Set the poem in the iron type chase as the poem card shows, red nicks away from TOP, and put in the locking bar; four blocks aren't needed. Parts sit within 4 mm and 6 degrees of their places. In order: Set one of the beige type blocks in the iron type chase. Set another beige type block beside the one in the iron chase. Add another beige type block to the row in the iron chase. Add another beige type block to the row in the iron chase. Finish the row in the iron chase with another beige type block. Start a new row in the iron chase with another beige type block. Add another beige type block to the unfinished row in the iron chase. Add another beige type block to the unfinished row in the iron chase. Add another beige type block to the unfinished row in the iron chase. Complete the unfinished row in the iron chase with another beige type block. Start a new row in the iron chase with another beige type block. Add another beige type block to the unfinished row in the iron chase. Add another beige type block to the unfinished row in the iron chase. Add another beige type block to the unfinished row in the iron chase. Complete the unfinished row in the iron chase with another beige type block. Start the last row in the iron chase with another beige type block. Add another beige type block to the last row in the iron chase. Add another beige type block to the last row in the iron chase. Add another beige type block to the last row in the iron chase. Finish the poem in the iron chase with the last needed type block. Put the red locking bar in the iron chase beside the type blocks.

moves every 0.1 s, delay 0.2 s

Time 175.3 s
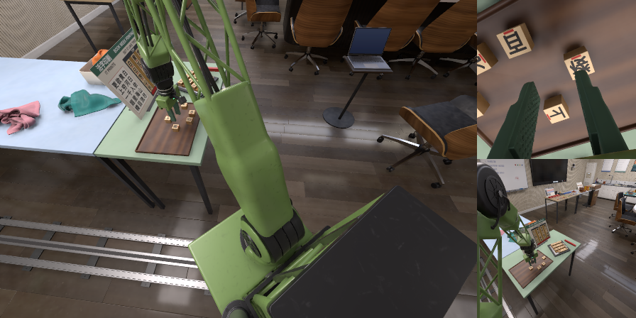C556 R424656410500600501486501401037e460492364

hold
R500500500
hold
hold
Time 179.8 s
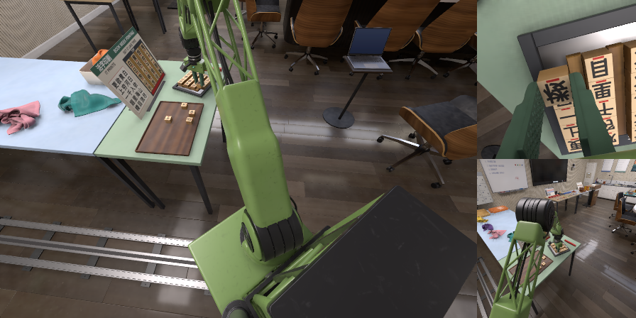C556 R445658483500600500410500543027e476516403

R500513500
R500512500
R500509501
R501506501
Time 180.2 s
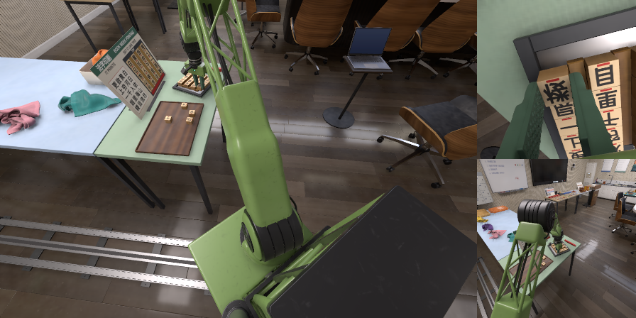C556 R445662483500600500410500543027e475519405

R501505501
R501503501
R500501502
hold
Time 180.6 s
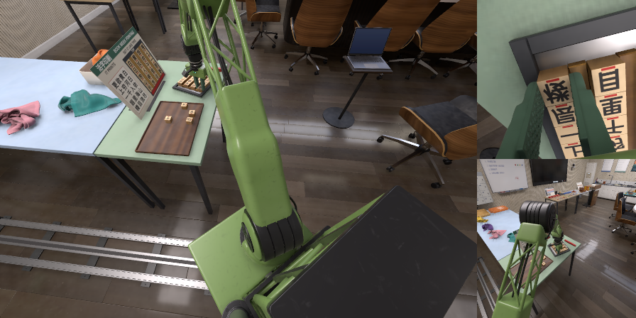C556 R446664484500600500410500543027e475520406

R500501500500501500500
hold
hold
R500500500500500500510
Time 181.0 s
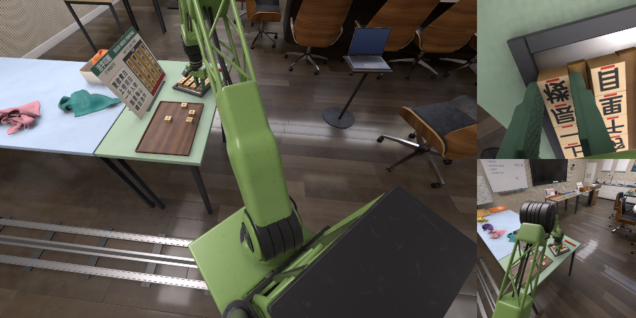C556 R446665484500600500410500544027e475521406

hold
hold
hold
R500498500
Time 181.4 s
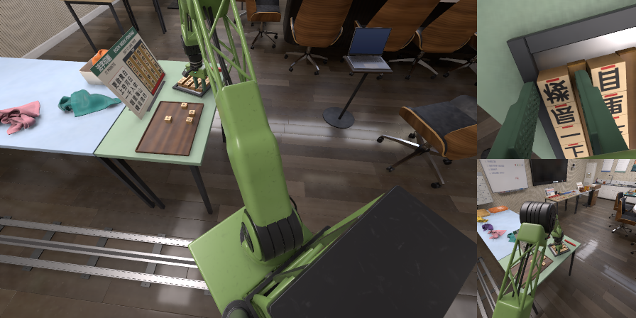C556 R446665484500600500410500544037e475521407

R500489500
R500478501500499501500
R501473506498494501500
R502474512496488501500
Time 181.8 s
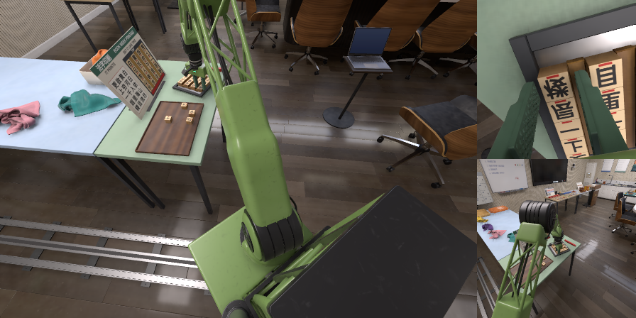C556 R446658484499600500409500542037e476518405

R504482522492479502500
R505489530488470503500
R507495536486464501500
R509495536485461500500
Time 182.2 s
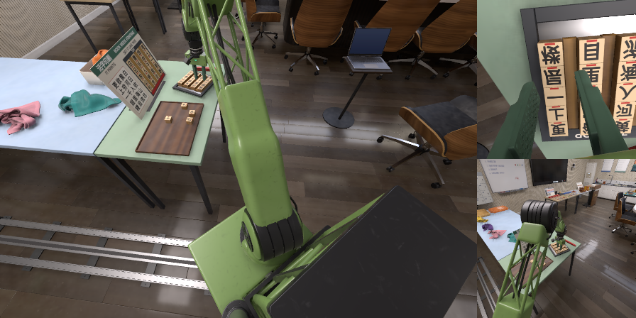C556 R447651493499599489401500515037e478523410

R510495536485460497500
R512497537485460495500
R512497538486459492500
R514498540487459490500
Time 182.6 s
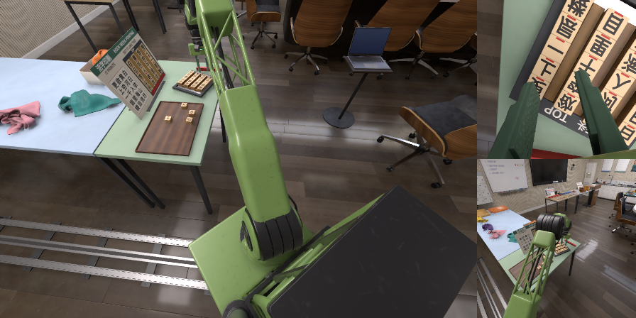C556 R452649510517594469412500452037e476545425

R514500542489459488500
R514500543490460487500
R514500544493461486500
R513501545495463486500
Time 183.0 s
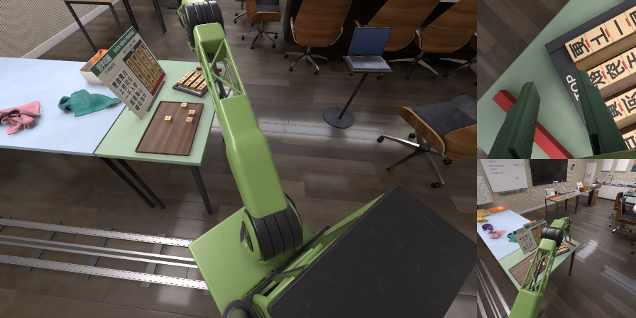C556 R458648525545585472448500414037e467572436

R509503536497471488500
R505508526499481491500
R503506513501490495500
R501503505501496498500
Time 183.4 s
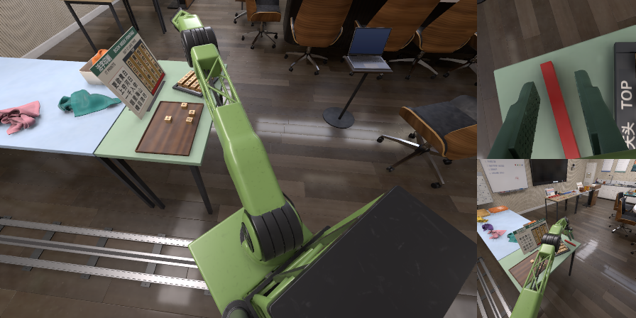C556 R462650541566575492489499401037e462587439

hold
hold
hold
hold
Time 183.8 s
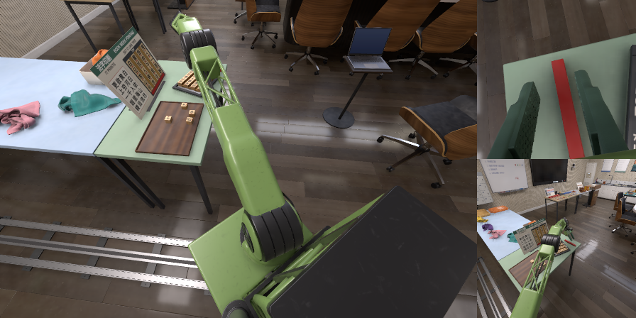C556 R462650542567574494491500400037e461587439

R493511501
R485522501
R484528501
R490523500
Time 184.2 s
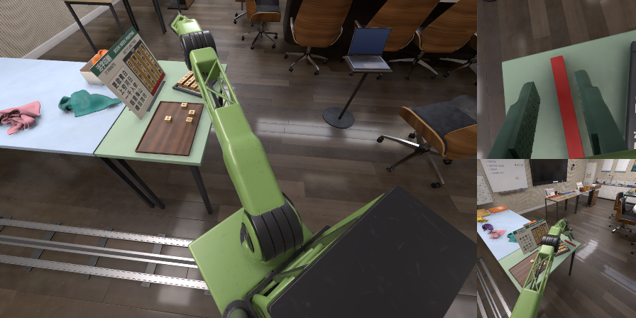C556 R458656542567574494491500400037e459592439

R495518501
R497514501
R499509500
R500506500
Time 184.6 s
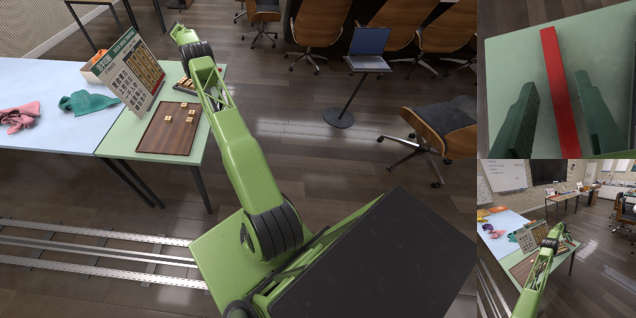C556 R456663542567574494491500400037e457599440

R500503500
hold
hold
R500500500500500500475
